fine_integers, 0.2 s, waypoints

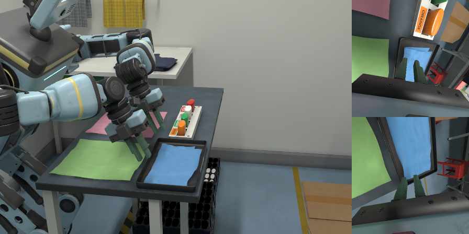R 546 -254 84, 43 1 -90, 90 0 43, 18. L 547 -54 80, 42 0 -91, 91 1 42, 18. Base. Camera 843 -1302 642, -17 91 -38, 98 18 -2
54609,-25396,8371,19772,19769,4556,1806,54702,-5364,7983,19711,19932,4322,1817,0,0,0

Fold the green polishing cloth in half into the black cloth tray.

54687,-25417,8485,19769,19776,4549,1806,54672,-5369,8021,19720,19941,4325,1817,-1,6,0
